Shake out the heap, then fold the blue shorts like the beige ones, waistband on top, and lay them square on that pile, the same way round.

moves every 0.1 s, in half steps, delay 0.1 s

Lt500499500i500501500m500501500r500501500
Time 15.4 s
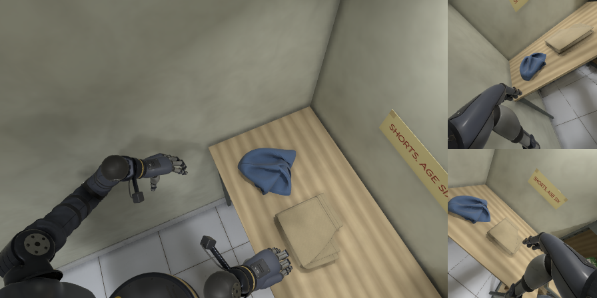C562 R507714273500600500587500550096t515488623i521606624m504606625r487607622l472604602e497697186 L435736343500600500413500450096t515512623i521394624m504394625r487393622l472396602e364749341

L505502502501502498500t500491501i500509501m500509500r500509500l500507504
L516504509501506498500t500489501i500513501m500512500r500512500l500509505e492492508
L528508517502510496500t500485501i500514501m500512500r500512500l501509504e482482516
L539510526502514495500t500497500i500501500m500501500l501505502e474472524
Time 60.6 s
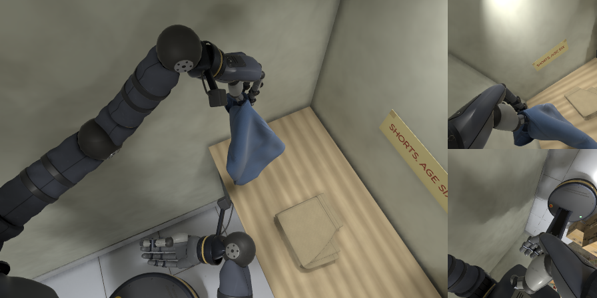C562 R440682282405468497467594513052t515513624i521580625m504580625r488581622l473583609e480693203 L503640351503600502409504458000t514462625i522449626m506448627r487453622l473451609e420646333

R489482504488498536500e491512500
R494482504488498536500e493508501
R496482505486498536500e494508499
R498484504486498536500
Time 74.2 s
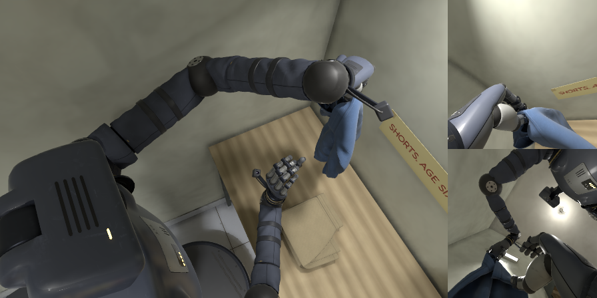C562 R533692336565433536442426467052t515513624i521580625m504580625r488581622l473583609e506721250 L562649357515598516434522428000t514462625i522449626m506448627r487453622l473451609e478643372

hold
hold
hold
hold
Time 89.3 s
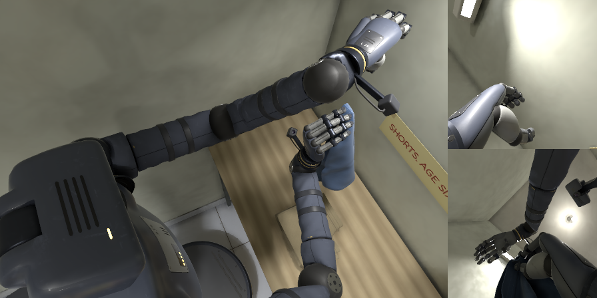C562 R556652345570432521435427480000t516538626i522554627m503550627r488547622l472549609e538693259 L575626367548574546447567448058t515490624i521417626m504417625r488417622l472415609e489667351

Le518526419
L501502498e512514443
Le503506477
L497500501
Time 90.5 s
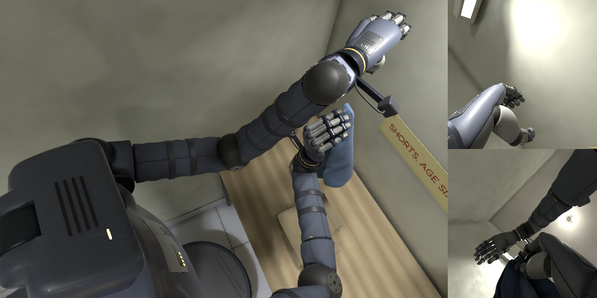C562 R556652345570432521435427480000t516538626i522554627m503550627r488547622l472549609e538693259 L575626366548574547447567448058t515490624i521417626m504417625r488417622l472415609e493673335

hold
hold
hold
hold
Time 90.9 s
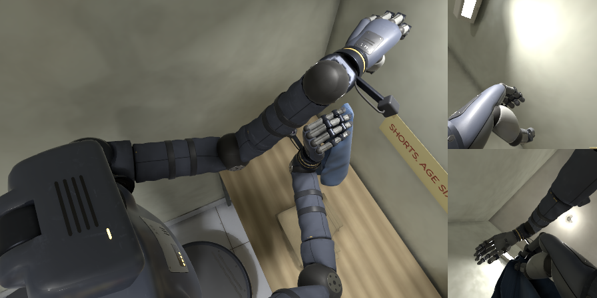C562 R556652345570432521435427480000t516538626i522554627m503550627r488547622l472549609e538693259 L575626366548574547447567448058t515490624i521417626m504417625r488417622l472415609e493672335

hold
hold
hold
hold
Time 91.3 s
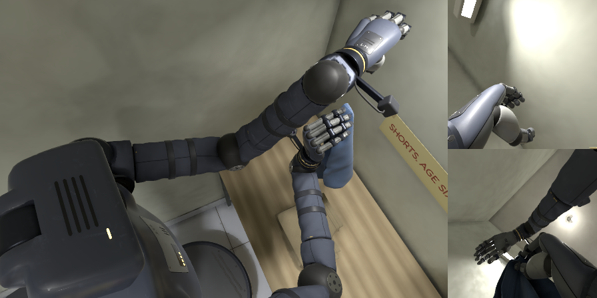C562 R556652345570432521435427480000t516538626i522554627m503550627r488547622l472549609e538693259 L575626366548574547447567448058t515490624i521417626m504417625r488417622l472415609e493672335

hold
hold
hold
hold
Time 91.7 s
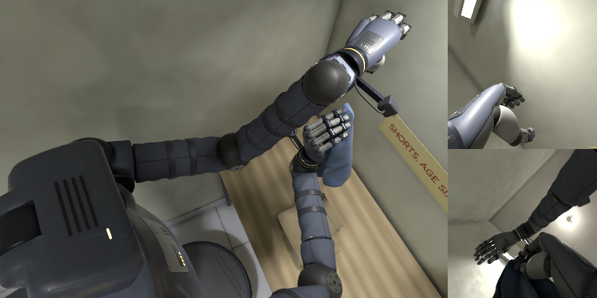C562 R556652345570432521435427480000t516538626i522554627m503550627r488547622l472549609e538693259 L575626366548574547447567448058t515490624i521417626m504417625r488417622l472415609e493672335

hold
hold
hold
hold
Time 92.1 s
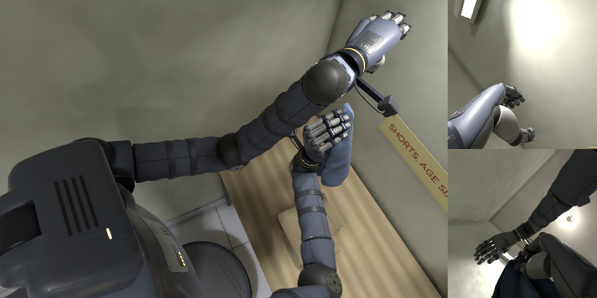C562 R556652345570432521435427480000t516538626i522554627m503550627r488547622l472549609e538693259 L575626366548574547447567448058t515490624i521417626m504417625r488417622l472415609e493672335

hold
hold
hold
hold
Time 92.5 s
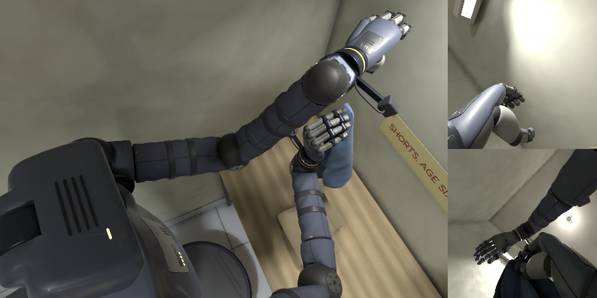C562 R556652345570432521435427480000t516538626i522554627m503550627r488547622l472549609e538693259 L575626366548574547447567448058t515490624i521417626m504417625r488417622l472415609e493672335

hold
hold
hold
hold
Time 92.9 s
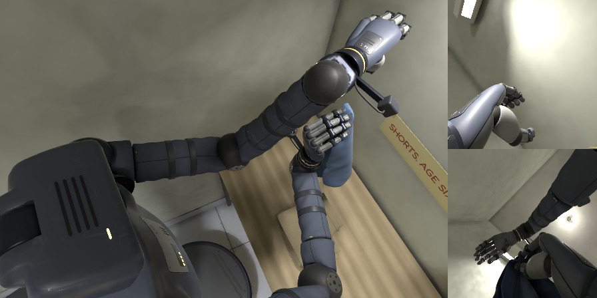C562 R556652345570432521435427480000t516538626i522554627m503550627r488547622l472549609e538693259 L575626366548574547447567448058t515490624i521417626m504417625r488417622l472415609e493672335

hold
hold
hold
hold
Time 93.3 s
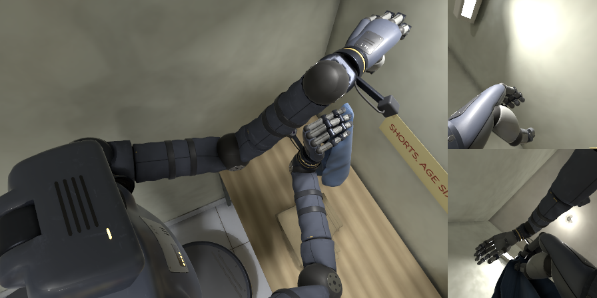C562 R556652345570432521435427480000t516538626i522554627m503550627r488547622l472549609e538693259 L575626366548574547447567448058t515490624i521417626m504417625r488417622l472415609e493672335

hold
hold
hold
hold
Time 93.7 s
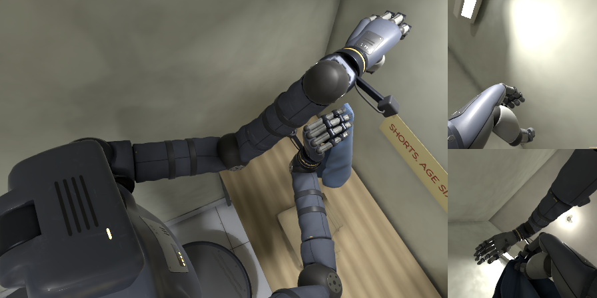C562 R556652345570432521435427480000t516538626i522554627m503550627r488547622l472549609e538693259 L575626366548574547447567448058t515490624i521417626m504417625r488417622l472415609e493672335

hold
hold
hold
hold
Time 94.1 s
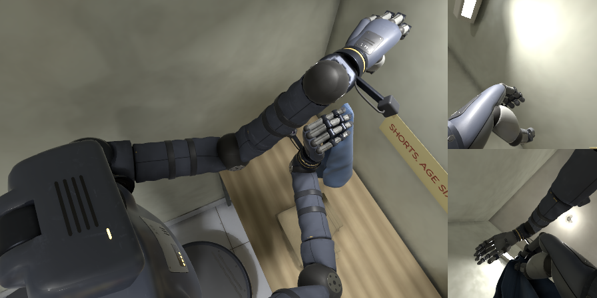C562 R556652345570432521435427480000t516538626i522554627m503550627r488547622l472549609e538693259 L575626366548574547447567448058t515490624i521417626m504417625r488417622l472415609e493672335

hold
hold
hold
hold
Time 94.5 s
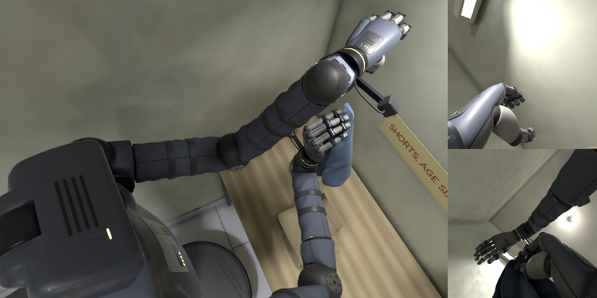C562 R556652345570432521435427480000t516538626i522554627m503550627r488547622l472549609e538693259 L575626366548574547447567448058t515490624i521417626m504417625r488417622l472415609e493672335

hold
hold
hold
hold
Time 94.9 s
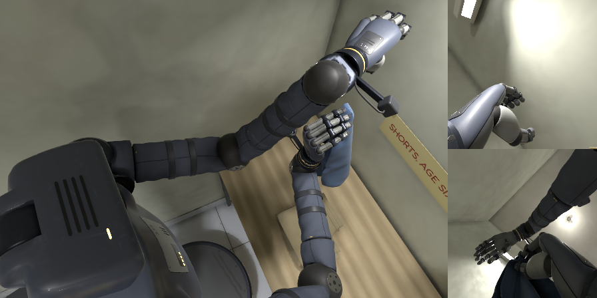C562 R556652345570432521435427480000t516538626i522554627m503550627r488547622l472549609e538693259 L575626366548574547447567448058t515490624i521417626m504417625r488417622l472415609e493672335

hold
hold
hold
hold
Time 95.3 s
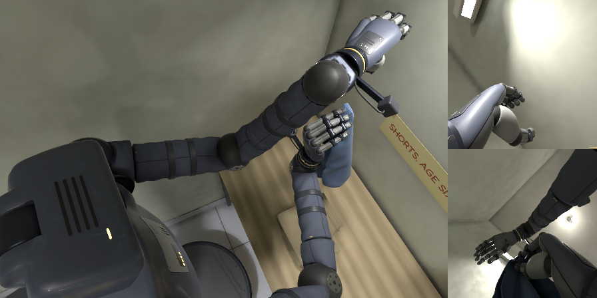C562 R556652345570432521435427480000t516538626i522554627m503550627r488547622l472549609e538693259 L575626366548574547447567448058t515490624i521417626m504417625r488417622l472415609e493672335

hold
hold
hold
hold
